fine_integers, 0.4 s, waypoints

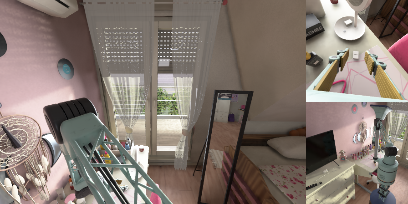R 639 462 94, 51 -39 -77, -61 -79 0, 56. Base. Camera 73 212 978, 94 2 -34, 2 -100 0
63856,46154,9360,26239,-8898,9410,5602,0,0,0

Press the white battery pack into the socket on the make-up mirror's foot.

65092,45288,7595,26400,-8656,9349,4802,-53,1,2
